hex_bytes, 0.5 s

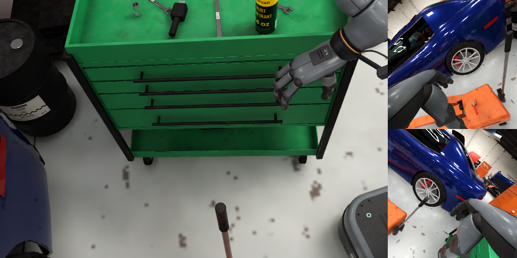R 148 777 491, -7 100 -4, -99 -7 -13, 77, tips 17 0 124, 28 93 125, 6 94 125, -17 94 121. L 199 883 22, 0 100 0, 96 0 28, 96, tips 17 13 122, 29 -106 123, 6 -107 125, -18 -107 121. Camera 1907, -11 87 48, 99 12 0

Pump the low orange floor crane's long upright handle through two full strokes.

A1E8918D0594911BBA6478028548057FF7D78018007C78008047AD8007FD8028008008007FE000800800800800800800800800800800800800
